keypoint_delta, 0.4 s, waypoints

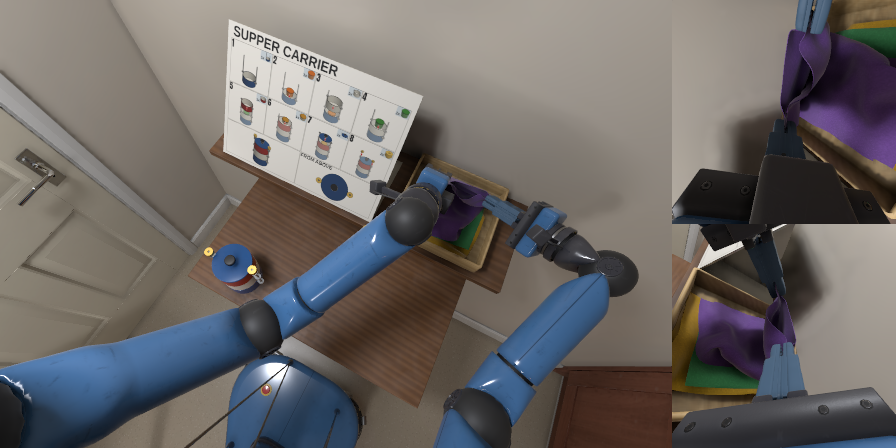R 332 596 308, -52 38 76, 31 -75 58, 2. L 223 590 362, 45 56 69, -26 83 -50, 2. Base. Camera 1037, 2 92 40, 100 -2 0

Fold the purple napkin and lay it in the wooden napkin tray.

R511480520500504499503497504 L510480521499503498502496503 B500501500
